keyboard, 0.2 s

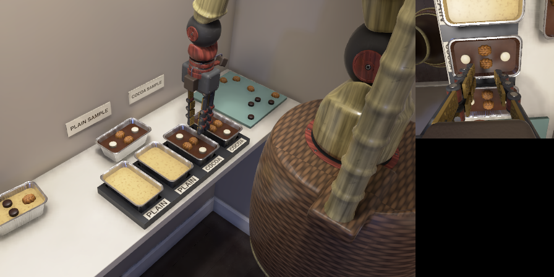R 17 680 887, -1 100 1, -76 -1 64, 34. Base. Camera 796, 4 64 77, 100 -7 0

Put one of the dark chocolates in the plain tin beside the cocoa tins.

> d37 f5 w37 e2
